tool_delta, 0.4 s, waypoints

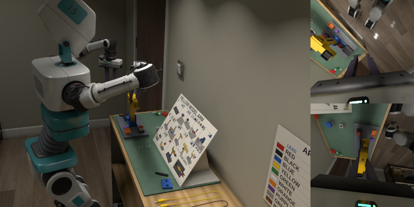R -99 690 1617, -14 86 48, -96 0 -29, 23. L -241 679 1779, 0 100 0, -95 0 31, 34. Base. Camera 1706, 1 40 91, 100 -3 0

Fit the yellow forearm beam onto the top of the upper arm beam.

R501500502500500500489 L500500499
